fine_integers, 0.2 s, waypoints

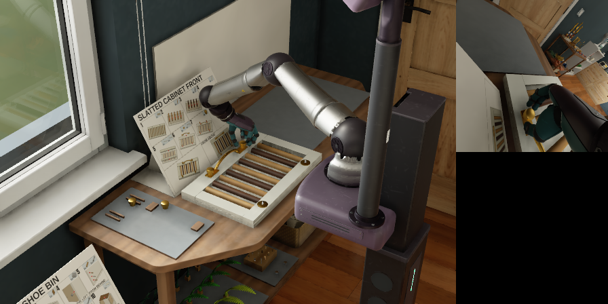R 594 -281 55, 0 0 -100, -68 -73 1, 30, tips 12 24 124, 25 69 125, 6 70 125, -10 41 59, -22 39 54. Base. Camera -539 1453 1382, 47 -69 -55, -83 -56 -1
59412,-28096,5546,29154,-11552,-11,3014,1174,2439,12358,2514,6898,12477,590,7008,12508,-1006,4119,5929,-2172,3941,5443,0,0,0

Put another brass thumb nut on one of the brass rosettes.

59476,-28104,5540,29225,-11517,30,2872,1459,2513,12461,2359,6880,12532,618,6880,12492,-1006,4019,6529,-2141,3914,5561,15,-21,-3
